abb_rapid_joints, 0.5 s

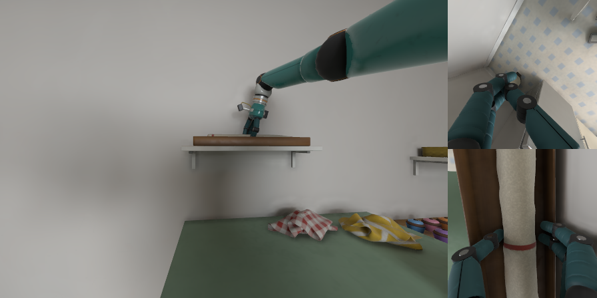R joints 109 73 -102 30 122 -88 16, 561 -565 1159, 29 9 -95, 78 -60 18, 57, tips 0 -38 145, 12 38 147, -12 34 146. L joints 102 73 -103 115 77 -57 69, 485 249 950, 35 1 -94, -94 0 -35, 0, tips 0 -29 139, 12 -18 151, -12 -17 151. Torso joints 488. Base. Head -43 0. Camera 174 -61 1119, 73 -68 0, -68 -73 0
T_ROB_R: MoveAbsJ [108.6,72.5,-102.4,30.3,122.0,-87.7,16.0], vmax, fine, tool0;
T_ROB_R: g_MoveTo 57.2;
T_ROB_R: Set_thumb [0.0,-38.2,145.4];
T_ROB_R: Set_index [11.5,37.6,146.5];
T_ROB_R: Set_middle [-11.5,34.5,146.3];
T_ROB_L: MoveAbsJ [101.6,73.1,-103.1,115.4,76.8,-57.2,68.7], vmax, fine, tool0;
T_ROB_L: g_MoveTo 0.0;
T_ROB_L: Set_thumb [0.0,-28.8,138.7];
T_ROB_L: Set_index [11.5,-17.6,151.2];
T_ROB_L: Set_middle [-11.5,-16.8,151.3];
Set_torso [487.7];
Set_base [0.0,0.0,0.0];
Set_head [-43.0,-0.1];

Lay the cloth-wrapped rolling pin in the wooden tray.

T_ROB_R: MoveAbsJ [110.8,74.9,-102.2,34.5,120.4,-86.6,17.9], vmax, fine, tool0;
T_ROB_R: g_MoveTo 61.2;
T_ROB_R: Set_thumb [0.0,-38.8,145.4];
T_ROB_R: Set_index [11.5,38.3,146.5];
T_ROB_R: Set_middle [-11.5,41.2,146.2];
T_ROB_L: Set_thumb [0.0,-32.6,135.8];
T_ROB_L: Set_index [11.5,-14.8,151.2];
T_ROB_L: Set_middle [-11.5,-13.6,150.5];
Set_base [0.0,-0.1,0.0];
